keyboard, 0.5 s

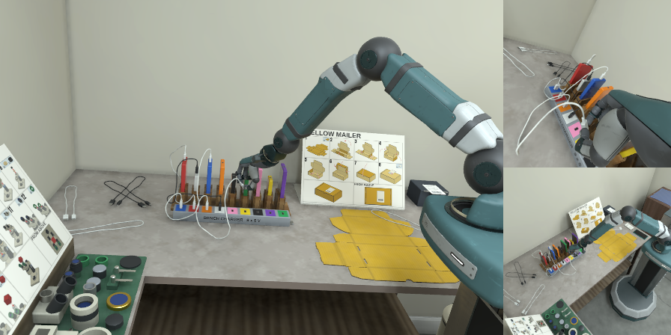R 28 556 1229, -16 99 -5, -55 -5 83, 3, tips 18 33 107, 19 57 109, 6 45 63. Base. Camera 707, 4 37 93, 100 -10 0

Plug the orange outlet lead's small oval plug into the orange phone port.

> a36 r41 w66 e3 j2 x3
